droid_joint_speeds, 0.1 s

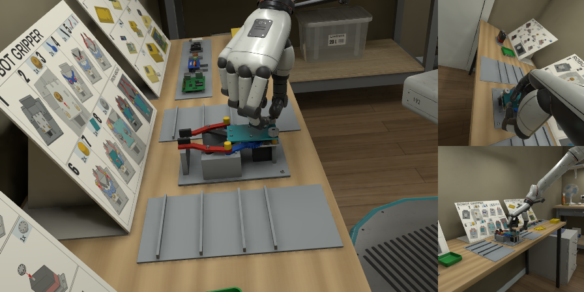R joints 12 9 121 44 42 -101, 587 13 862, 3 3 -100, 80 60 4, 9, tips 24 45 155, 25 89 157, 9 62 105, -14 57 94, -31 56 84. Torso joints 411. Camera 914 695 1255, -28 -82 -50, -93 36 -9

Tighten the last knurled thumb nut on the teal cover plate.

[0.00, 0.00, 0.00, 0.00, 0.00, 0.00, 0.97, 0.000, 0.024, 0.000, 0.005, -0.029, 0.000, 0.000, 0.000, 0.000, 0.000, 0.000, 0.000, 0.000, 0.000, 0.000, 0.000]
